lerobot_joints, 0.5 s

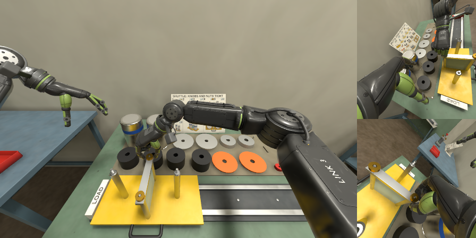R joints 96 12 -92 88 111 -54 -25, 421 119 226, 0 1 -100, -11 99 1, 19, tips 15 23 125, 15 71 125, 6 43 74, -10 41 66, -21 39 60. L joints 85 59 -46 76 108 -101 -20, 475 336 373, -19 -15 -97, -64 77 0, 96, tips 15 12 123, 21 -106 124, 4 -106 125, -13 -107 122, -28 -104 102. Torso joints 396. Base. Head 0 34. Camera 112 3 617, 82 0 -57, 0 -100 0
{"right_j1.pos": 96.3, "right_j2.pos": 12.2, "right_j3.pos": -92.1, "right_j4.pos": 88.1, "right_j5.pos": 111.0, "right_j6.pos": -54.4, "right_j7.pos": -25.2, "right_grip.pos": 20, "right_thumb_x.pos": 15.0, "right_thumb_y.pos": 22.7, "right_thumb_z.pos": 124.6, "right_index_x.pos": 15.0, "right_index_y.pos": 70.6, "right_index_z.pos": 125.2, "right_middle_x.pos": 6.4, "right_middle_y.pos": 43.4, "right_middle_z.pos": 74.1, "right_ring_x.pos": -9.8, "right_ring_y.pos": 40.6, "right_ring_z.pos": 65.6, "right_little_x.pos": -21.3, "right_little_y.pos": 38.7, "right_little_z.pos": 59.8, "left_j1.pos": 85.1, "left_j2.pos": 58.6, "left_j3.pos": -46.1, "left_j4.pos": 76.4, "left_j5.pos": 107.8, "left_j6.pos": -101.2, "left_j7.pos": -19.7, "left_grip.pos": 100, "left_thumb_x.pos": 15.0, "left_thumb_y.pos": 12.0, "left_thumb_z.pos": 123.1, "left_index_x.pos": 21.1, "left_index_y.pos": -105.7, "left_index_z.pos": 124.2, "left_middle_x.pos": 4.0, "left_middle_y.pos": -106.2, "left_middle_z.pos": 125.3, "left_ring_x.pos": -12.6, "left_ring_y.pos": -106.9, "left_ring_z.pos": 121.5, "left_little_x.pos": -28.1, "left_little_y.pos": -104.4, "left_little_z.pos": 102.2, "t1.pos": 396.2, "forward.pos": 0.0, "left.pos": 0.0, "turn_left.pos": 0.0, "pan.pos": 0.1, "tilt.pos": 34.4}

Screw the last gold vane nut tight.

{"right_j1.pos": 96.5, "right_j2.pos": 12.1, "right_j3.pos": -92.3, "right_j4.pos": 88.2, "right_j5.pos": 110.7, "right_j6.pos": -54.2, "right_j7.pos": -24.9, "right_grip.pos": 0, "right_thumb_x.pos": 15.0, "right_thumb_y.pos": 35.6, "right_thumb_z.pos": 124.6, "right_index_x.pos": 16.1, "right_index_y.pos": 58.3, "right_index_z.pos": 125.3, "right_middle_x.pos": 6.3, "right_middle_y.pos": 43.5, "right_middle_z.pos": 73.5, "right_ring_x.pos": -9.9, "right_ring_y.pos": 41.3, "right_ring_z.pos": 64.9, "right_little_x.pos": -20.7, "right_little_y.pos": 38.8, "right_little_z.pos": 60.0, "left_j1.pos": 85.1, "left_j2.pos": 58.6, "left_j3.pos": -46.1, "left_j4.pos": 76.4, "left_j5.pos": 107.8, "left_j6.pos": -101.2, "left_j7.pos": -19.7, "left_grip.pos": 100, "left_thumb_x.pos": 15.0, "left_thumb_y.pos": 12.0, "left_thumb_z.pos": 123.1, "left_index_x.pos": 21.1, "left_index_y.pos": -105.6, "left_index_z.pos": 124.2, "left_middle_x.pos": 4.0, "left_middle_y.pos": -106.2, "left_middle_z.pos": 125.3, "left_ring_x.pos": -12.6, "left_ring_y.pos": -106.9, "left_ring_z.pos": 121.5, "left_little_x.pos": -28.1, "left_little_y.pos": -104.4, "left_little_z.pos": 102.2, "t1.pos": 396.2, "forward.pos": 0.1, "left.pos": 0.0, "turn_left.pos": 0.0, "pan.pos": 0.2, "tilt.pos": 34.4}
